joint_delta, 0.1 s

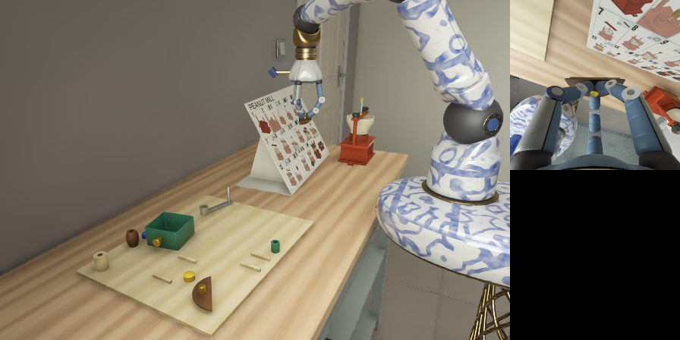R joints -46 32 -76 102 33 73 58, 477 -65 244, 0 1 -100, -10 -99 -1, 8, tips 0 -11 145, 9 5 145, -13 7 144. Torso joints 582. Base. Camera 76 927 475, 46 -81 -35, -87 -49 -2

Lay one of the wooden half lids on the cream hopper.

R557487487498487505466492t500505498i496498498m506496497
